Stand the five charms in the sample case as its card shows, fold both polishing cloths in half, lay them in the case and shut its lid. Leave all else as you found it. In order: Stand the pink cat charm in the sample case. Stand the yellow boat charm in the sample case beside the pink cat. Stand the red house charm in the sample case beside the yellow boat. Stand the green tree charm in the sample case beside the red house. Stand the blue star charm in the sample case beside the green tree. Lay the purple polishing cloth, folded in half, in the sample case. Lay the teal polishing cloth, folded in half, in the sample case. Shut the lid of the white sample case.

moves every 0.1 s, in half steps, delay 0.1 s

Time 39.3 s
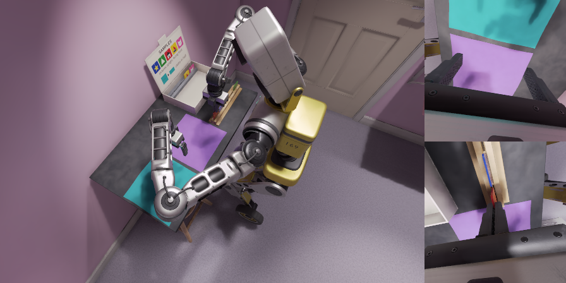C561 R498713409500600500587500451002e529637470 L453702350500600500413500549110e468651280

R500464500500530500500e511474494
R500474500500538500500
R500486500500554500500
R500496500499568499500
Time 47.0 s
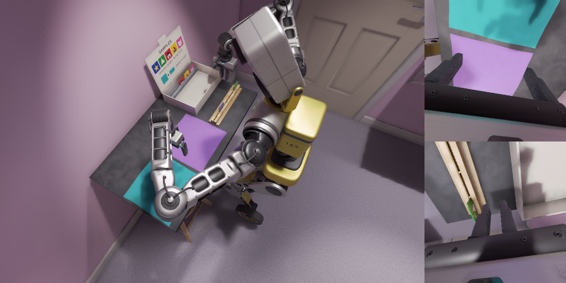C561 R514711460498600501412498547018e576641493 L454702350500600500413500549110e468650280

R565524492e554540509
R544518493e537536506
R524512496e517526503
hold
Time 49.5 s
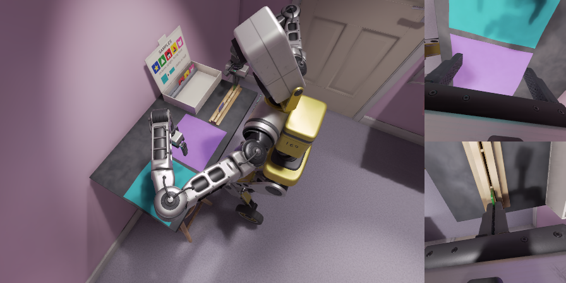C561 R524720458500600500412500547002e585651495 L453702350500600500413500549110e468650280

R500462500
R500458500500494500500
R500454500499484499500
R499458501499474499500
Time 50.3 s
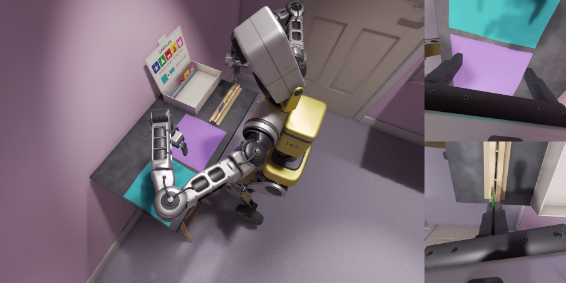C561 R524705458500600500400500509002e587647494 L454702350500600500413500549110e468650280

R500500500500406500500
R500500500500396500500
R500502500500394500500e499504501
R500502500500394500500
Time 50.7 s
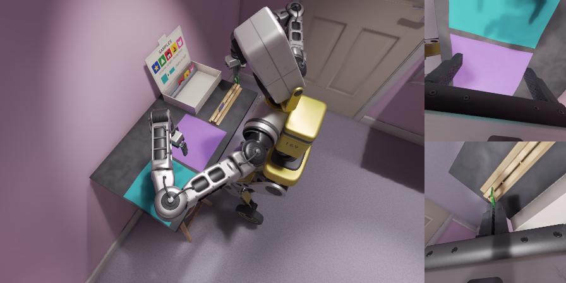C561 R524705458500600500421500439002e586648494 L453702350500600500413500549110e468650280

R500500500500392500500
R500500500500400500500e504498501
R500500500500414500500
R492498500500430500500
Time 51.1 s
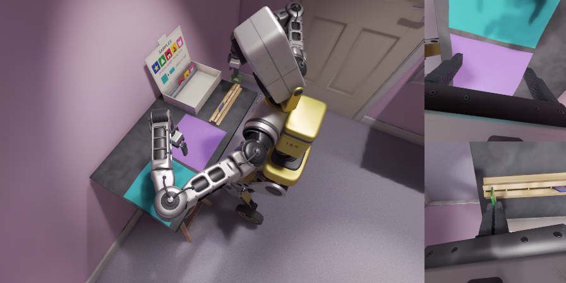C561 R524705458500600500483500402002e586648494 L454702350500600500413500549110e468650280

R476496498500448500500
R455494497500458500500
R432492497499460501500
R417492498499462501500
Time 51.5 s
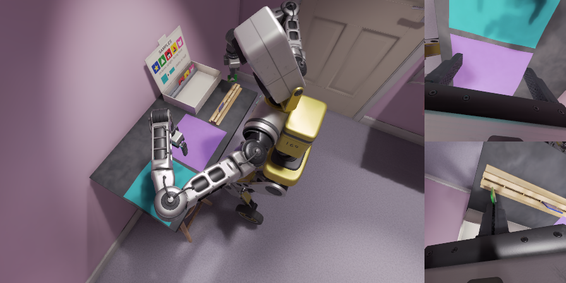C561 R515704458500600500519500402002e577645494 L454702350500600500413500549110e468650280

R410494497500462500500e415474485
R405496495501462501500
R405498495501462501500
R407500497500462500500
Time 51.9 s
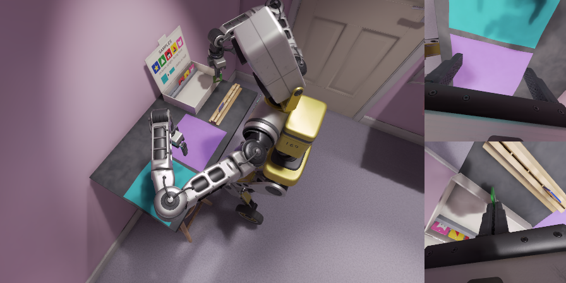C561 R494703457500600500546500411002e558641490 L453702350500600500413500549110e468650280

R407504497499462501500
R408508498501464504500
R409512499506466509500
R409516499508468511500
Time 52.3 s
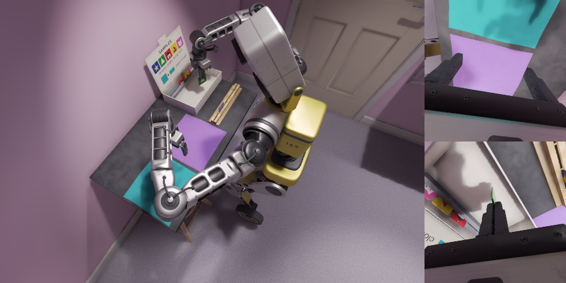C561 R474705456498600501568502427002e541643483 L453702350500600500413500549110e468650280

R411518498508468511500e441510463
R414520501510470513500e446510463
R417518501511474514500
R431516501511478514500
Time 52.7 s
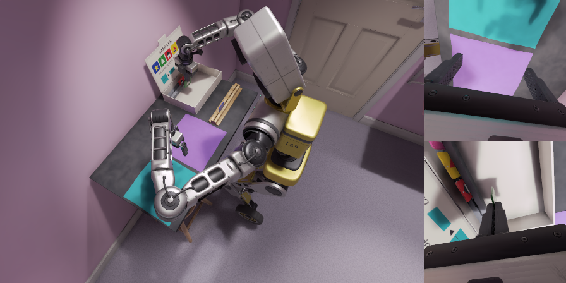C561 R457708455490599506581511443002e532645477 L453702350500600500413500549110e468650280

R448512501510482513500
R469506503506488509500
hold
hold
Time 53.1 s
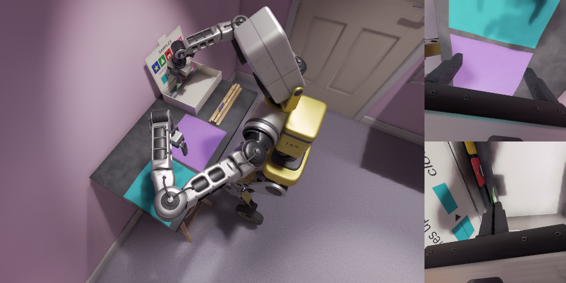C561 R448710455482598510586520454002e526648472 L453702350500600500413500549110e468650280

hold
R493506504
R483512506499500499500
R474518508497500494500
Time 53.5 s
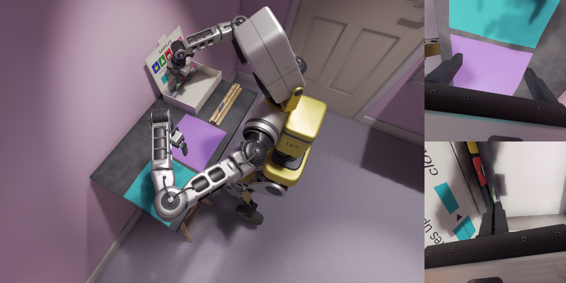C561 R446712456482598509586520453002e524649471 L454702350500600500413500549110e468650280

R472522511496500493500
R479522510
R490520504
R496516501501500499500
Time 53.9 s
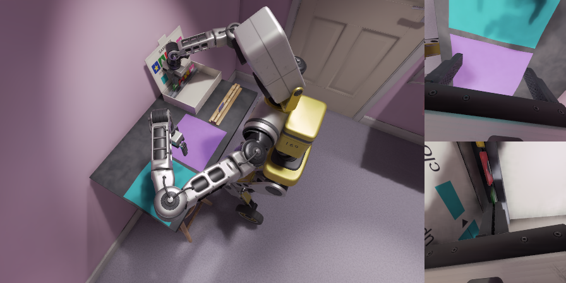C561 R441716458486599507587516453002e520654467 L453702350500600500413500549110e468650280

R499512501
R499508501
R500506500
R500508500
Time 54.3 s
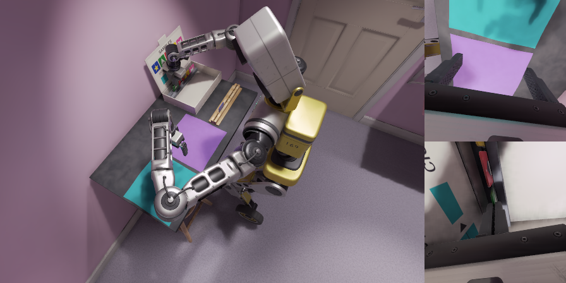C561 R441718458486599508587516453002e519654466 L454702350500600500413500549110e468650280

R501510499
R500512500
R499512501
hold
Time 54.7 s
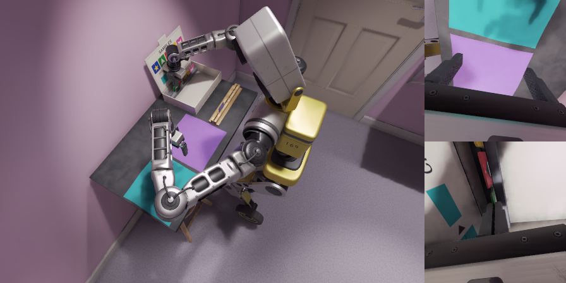C561 R441719458487599508587515453002e519655466 L454702350500600500413500549110e468650280

hold
hold
R499500499499498501516
hold
hold
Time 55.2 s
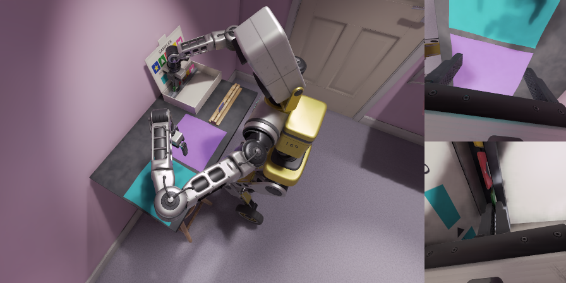C561 R441720458486599507587515454018e519655466 L453702350500600500413500549110e468650280

hold
R501492499
R506480497
R518466490
